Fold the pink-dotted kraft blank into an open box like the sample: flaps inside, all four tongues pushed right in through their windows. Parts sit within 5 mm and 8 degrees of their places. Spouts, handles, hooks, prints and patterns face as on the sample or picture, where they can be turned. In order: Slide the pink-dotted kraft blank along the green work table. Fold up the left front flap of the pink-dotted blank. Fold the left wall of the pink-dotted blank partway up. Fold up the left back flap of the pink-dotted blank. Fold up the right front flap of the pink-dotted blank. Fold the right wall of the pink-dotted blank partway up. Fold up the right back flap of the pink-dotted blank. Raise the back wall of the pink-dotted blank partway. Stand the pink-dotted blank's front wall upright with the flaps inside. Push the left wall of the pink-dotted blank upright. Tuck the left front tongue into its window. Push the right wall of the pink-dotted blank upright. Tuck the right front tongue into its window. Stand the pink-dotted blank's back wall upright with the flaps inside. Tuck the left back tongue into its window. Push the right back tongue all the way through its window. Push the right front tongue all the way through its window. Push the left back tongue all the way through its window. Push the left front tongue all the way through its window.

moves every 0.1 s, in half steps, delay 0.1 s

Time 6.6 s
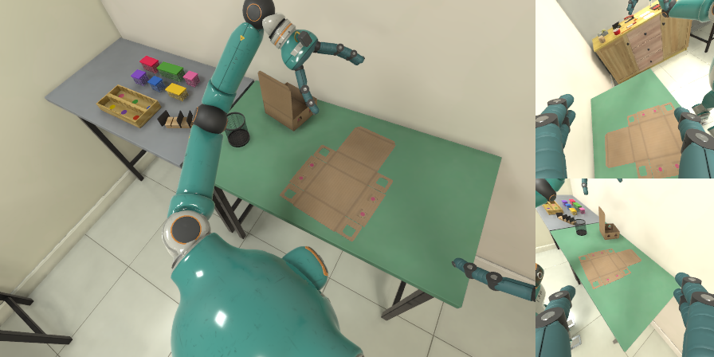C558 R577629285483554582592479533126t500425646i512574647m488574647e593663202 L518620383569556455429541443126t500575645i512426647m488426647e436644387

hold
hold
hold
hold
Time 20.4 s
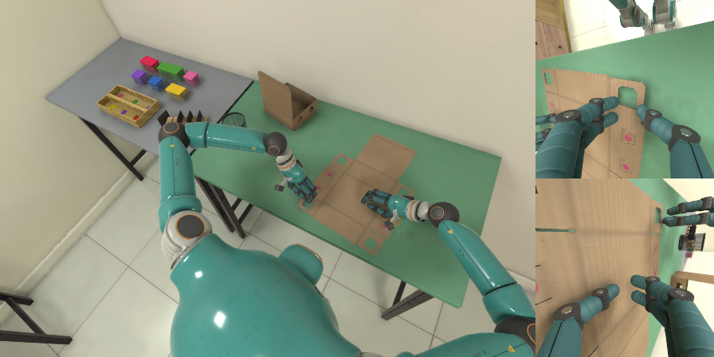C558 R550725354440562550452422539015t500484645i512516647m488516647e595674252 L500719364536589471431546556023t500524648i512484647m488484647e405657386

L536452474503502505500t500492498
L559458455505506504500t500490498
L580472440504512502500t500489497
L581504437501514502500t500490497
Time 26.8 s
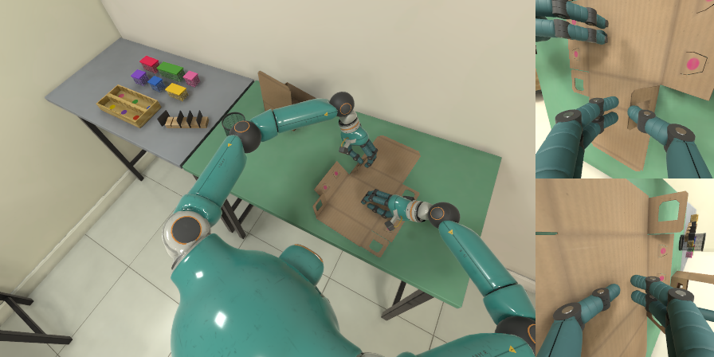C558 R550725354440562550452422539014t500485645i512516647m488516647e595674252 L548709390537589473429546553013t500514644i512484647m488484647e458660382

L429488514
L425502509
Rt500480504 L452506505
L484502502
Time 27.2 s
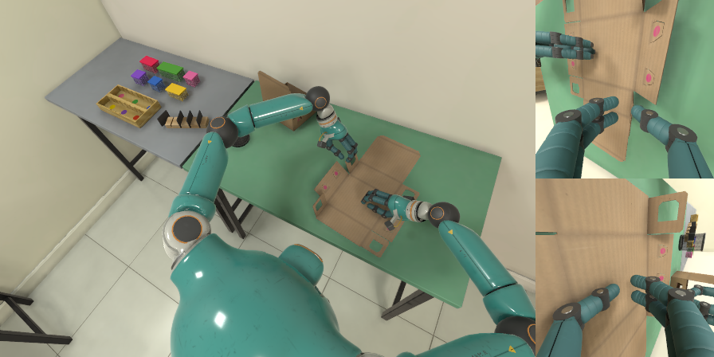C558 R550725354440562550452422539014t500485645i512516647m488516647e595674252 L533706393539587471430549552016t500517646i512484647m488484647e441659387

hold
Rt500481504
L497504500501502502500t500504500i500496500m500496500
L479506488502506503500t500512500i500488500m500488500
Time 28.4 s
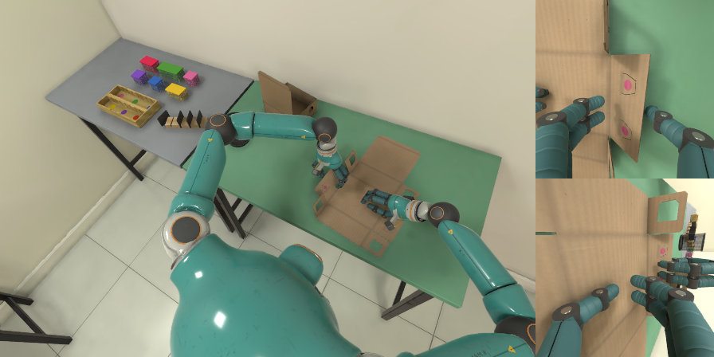C558 R550725354440562550452422539015t500484645i512516647m488516647e595674252 L522720378510599492423513563053t500536646i512466647m488466647e441655387

R522452482490500490500 L519536489522502524500
R522454455491500487500t500488502 L510518493513502515500
R512482427489500488500t500509499 L499518496
R510500417489500488500t500515497 Li500497501
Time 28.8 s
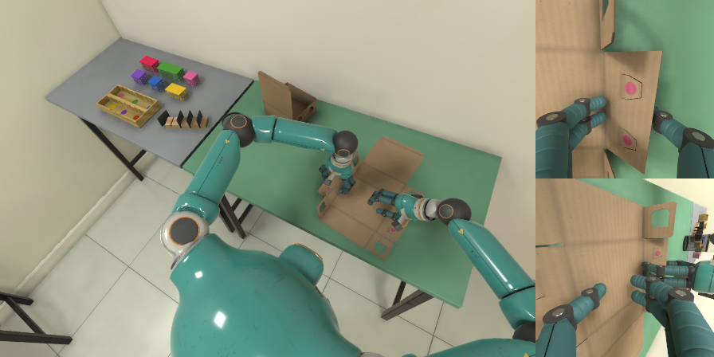C558 R554717346445570546446428544032t500467649i512516647m488516647e597665248 L526724377496600504423494563050t500536646i512468645m488468646e455654383

R511504419489500488500t500515497 Lm500496502
R509510420489498488500 Li500495502
R509516420490498490500 Lm500495502
R510522421490500490500 L494518499501500504500i500494502
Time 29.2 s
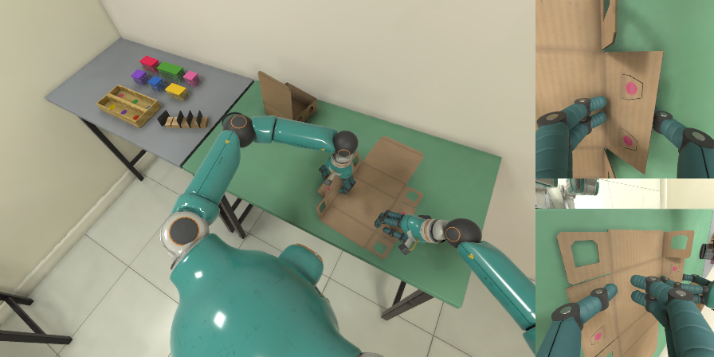C558 R556718328452578541440437549017t500482646i512516647m488516647e599657234 L526724377496600504423495563050t500536646i512469645m488468646e455654383

R509526427491500491500 Lm500494502
R506528457494500495500 Li500493502m500494502
R501528487 Lm500493502
R498518504 Li500492502
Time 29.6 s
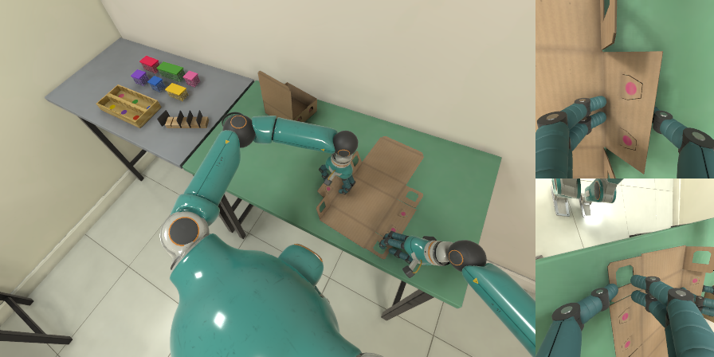C558 R558724315456582537437443552016t500483646i512516647m488516647e599654224 L526724377496600504423494563051t500536646i512468646m488468646e455654383

Lm500493502
R500506503t500496501 Li500492502m500492502
Rt500495502 Li500491502
R500500503
R501484502t500494503 Lm500492502
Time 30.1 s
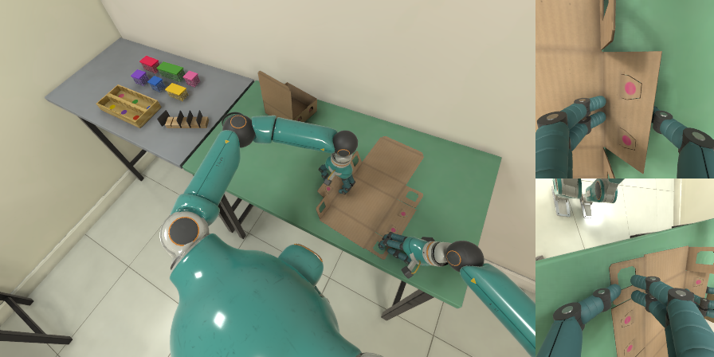C558 R558725315456582536437443552013t500486644i512516647m488516647e599655224 L526724377496600504423494563051t500536646i512468646m488467646e455654383

R504470499t500494503 Li500490503m500491503
R515472494t500498501
R523488488500498500500t500501499 Lm500491502
R518510494 Li500490502
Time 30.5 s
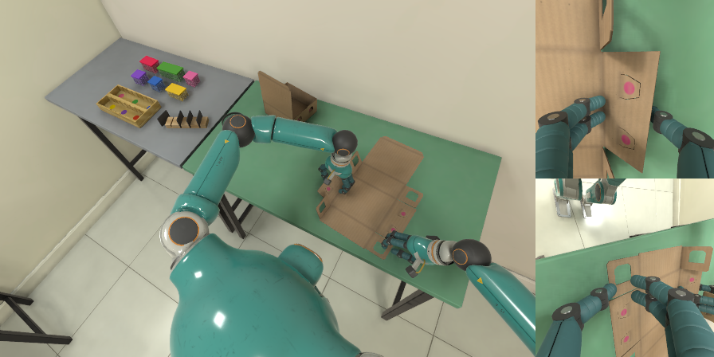C558 R560720314456582536437443552018t500481647i512516647m488516647e598653222 L525724377496600504423495563052t500536646i512467647m488466647e455654383

R504524502t500502499
R498526504 Li500490501m500491501
R498520504 Li500489501
R500512503
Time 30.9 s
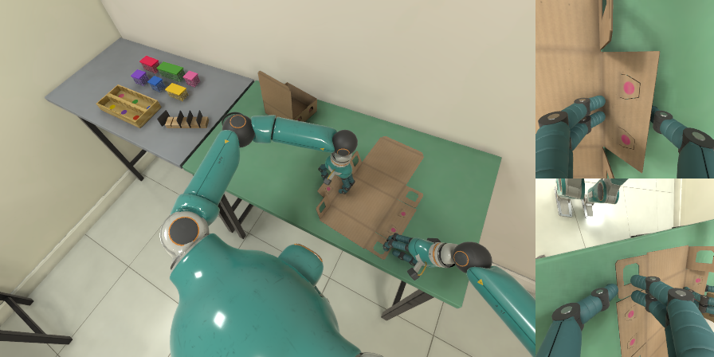C558 R560724314456582536436443552016t500483646i512516647m488516647e598654222 L525724377496600504423495563052t500536646i512467647m488466647e455654383

R501506502 Lm500491501
Rt500498501
Lm500491501
R500504503t500497501
R490502510t500496501
R482500516 Li500489501
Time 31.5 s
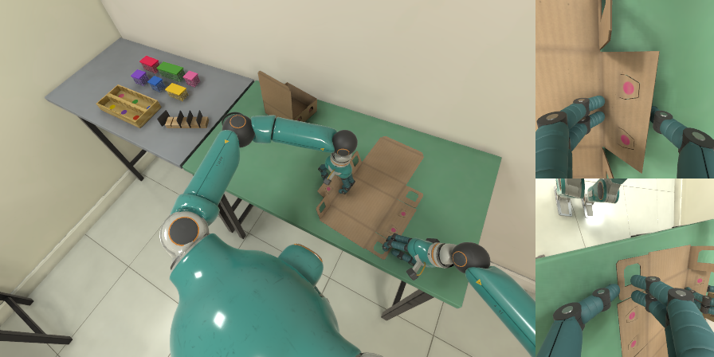C558 R560725314456582536436443552014t500485645i512516647m488516647e598655223 L525724377496600504423494563053t500536646i512466647m488466647e455654383

R485492513t500496501 Lm500491501
R491482509498500497500
R490470510495500493500
R485460513494500495500t500502500
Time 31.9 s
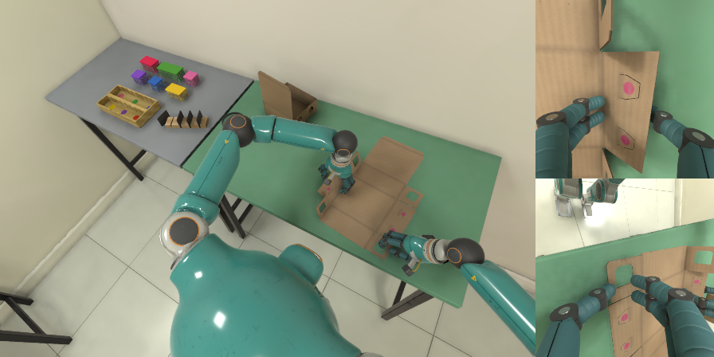C558 R558723316457583535436444553020t500479646i512516647m488516647e599654225 L525724377496600504423494563053t500536646i512466646m488466646e455654383

R477456519493498493500t500504499
R465454530490498490500t500506499
R440460550491494487500t500508498
R417478567491488487500t500509498
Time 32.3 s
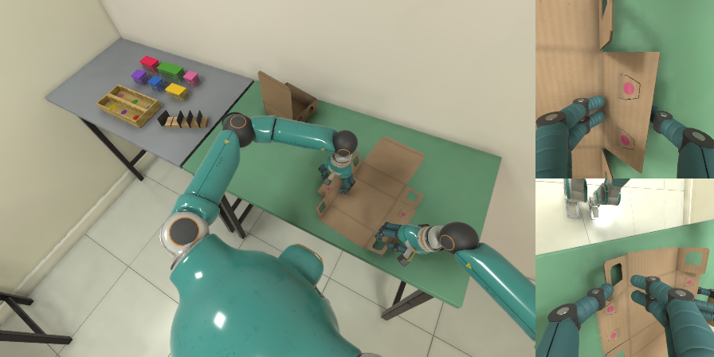C558 R554713319463588530432453556023t500476647i512516647m488516647e599649232 L525724377496600504423494563053t500536646i512466646m488466646e455654383

R417520569494486495500t500507499
R434548555498488501500
R487506512506498508500t500499501
R538454470512508513500t500497501 Li500491502m500493502
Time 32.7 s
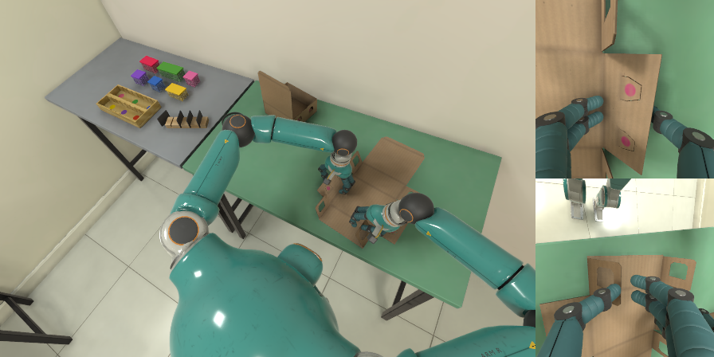C558 R538715332466591522424459551013t500486645i512516647m488516647e596651255 L525724377496600504423495563055t500536646i512464646m488464646e455654383

R572450456514510517500 Lm500494502
R588478462512510516500 Li500492502
R598506479509508513500
R601526494506504508500t500499500 Li500493502m500495502
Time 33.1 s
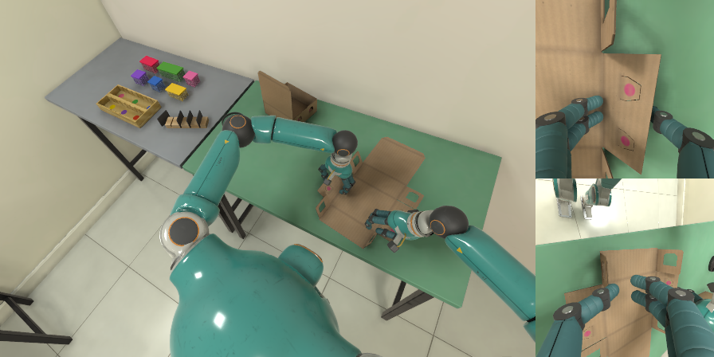C558 R550707325458585533433447552015t500484645i512516647m488516647e599650236 L525724377496600504423495563055t500536646i512464647m488464647e455654383

R594544511503502505500 Lm500495502
R584554528 Lm500496501
R569564542
R554568545 Li500493501
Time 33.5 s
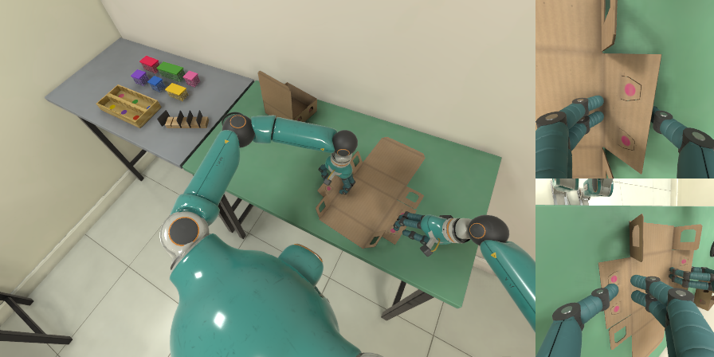C558 R570715327455582536437442551016t500483646i512516647m488516647e599656232 L525724377496600504423495563054t500536646i512464647m488464647e455654383

R529546531 Li500494501m500496501
hold
Lm500496501
Lm500497501
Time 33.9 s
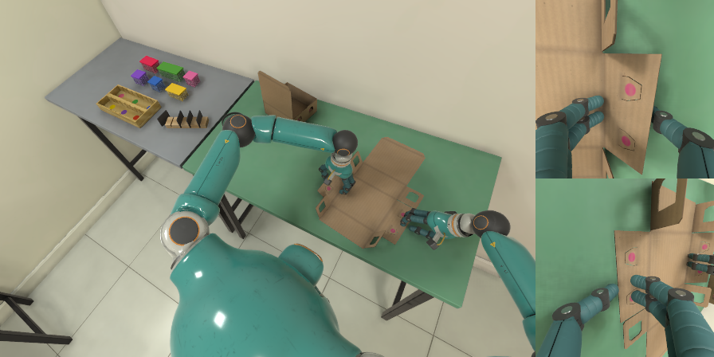C558 R578725333455582536436442551016t500483645i512516647m488516647e599663238 L526724377496600504423495563054t500536646i512465647m488465647e455654383

Li500494501
Li500495501
R501502502
R502502503
Lm500497500
hold
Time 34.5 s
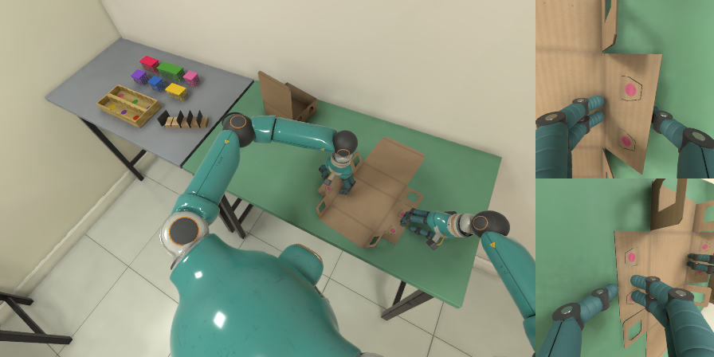C558 R578725333456582536436443551016t500483645i512516647m488516647e599662238 L526724377496600504423495563054t500536646i512465647m488465647e455654383

R501502502 Lm500498501
Lm500498501
R498504501500502500500 Li500495502
R491508501500504500500 L496520501
R486508505 Li500496502
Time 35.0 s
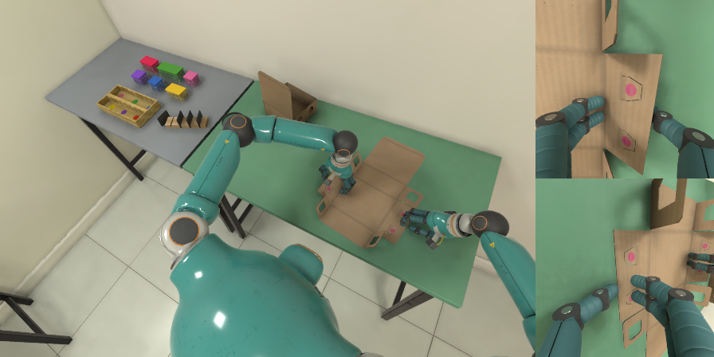C558 R577725333456582537437443552015t500484645i512516647m488516647e599662238 L526724377496600504423495563054t500536646i512465646m488465646e455654383

R483506510
R485500513497500500500t500497501 Lm500499501
R488488511497500500500
R488478511496500498500
